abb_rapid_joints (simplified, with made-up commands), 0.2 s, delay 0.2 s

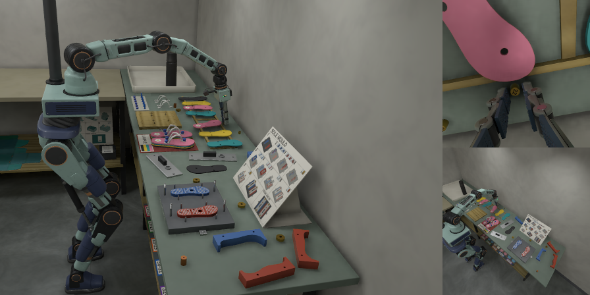R joints -15 76 -1 44 -2 49 12, 745 171 763, 21 0 -98, -7 100 -1, 22. Torso joints 351. Base. Camera 99 -1838 1559, 28 87 -41, 96 -27 8
MoveAbsJ [-15.0,76.0,-1.2,43.7,-2.0,48.8,11.8], v10, fine, tool0;
g_MoveTo 21.9;
Set_torso [351.5];
Set_base [0.0,0.0,0.0];

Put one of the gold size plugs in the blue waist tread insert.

MoveAbsJ [-15.0,76.0,-1.2,43.6,-2.0,48.9,11.8], v10, fine, tool0;
g_MoveTo 0.0;
Set_base [-0.1,0.0,0.0];
